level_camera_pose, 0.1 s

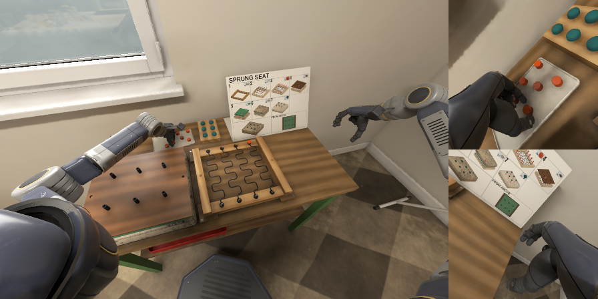R 467 440 462, 0 100 0, -25 0 97, 72, tips 15 3 125, 23 90 126, 6 91 126, -10 40 66, -21 39 60. L -254 592 549, 0 100 0, 5 0 -100, 14, tips 15 -26 125, 15 -67 126, 6 -43 74, -10 -40 66, -22 -39 59. Base. Head 11 50. Camera 611, 0 77 64, 100 0 0
R617610366500600500475500597072t500500500i500500500m500500500r500500500l500500500 L437648387500600500505500400014t500500500i500500500m500500500r500500500l500500500 B500500500 E500500

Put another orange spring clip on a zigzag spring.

R617610366500600500475500597073r500500499 L437648387500600500505500400012t500497500i500503500
